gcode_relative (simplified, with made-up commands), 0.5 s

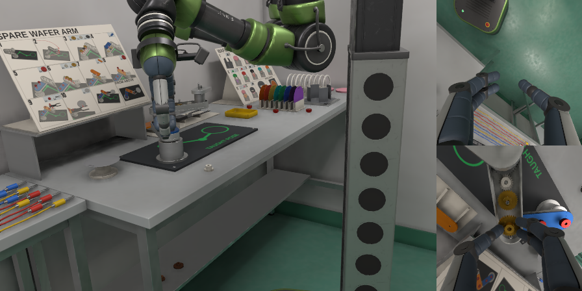R 497 -125 177, 0 -1 -100, -57 82 0, 20, tips 0 -18 146, 12 19 147, -12 19 147. L 262 461 229, 0 -1 -100, -37 93 -1, 31, tips 0 25 145, 12 -24 146, -12 -24 146. Base. Camera -12 1098 403, 26 -92 -30, -97 -25 -6

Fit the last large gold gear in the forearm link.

T1 G91 G1 X-1.5 Y-1.2 Z-4.9 A0.5 B0.0 C-0.5 S4.9
T2 G91 G1 X0.0 Y0.0 Z0.0 A0.0 B0.0 C0.0 S31.0
